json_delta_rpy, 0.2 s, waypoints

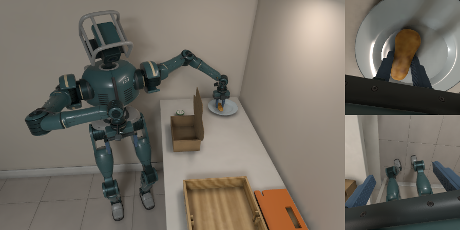R 415 -41 1071, 0 0 -100, 0 -100 0, 110. L 17 732 844, 0 -1 -100, 26 97 -1, 33. Base. Camera 1213 -122 1825, -74 30 -60, 38 93 0

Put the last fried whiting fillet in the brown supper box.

{"right": {"position": {"x": -0.2, "y": -0.4, "z": -0.3}}, "left": {"position": {"x": 0.6, "y": -1.2, "z": 36.0}, "rotation": {"roll": -0.5, "pitch": 0.2, "yaw": -2.5}, "grip": 0.28}, "base": {"forward": -0.1, "left": -0.2, "turn_left": 0.0}}
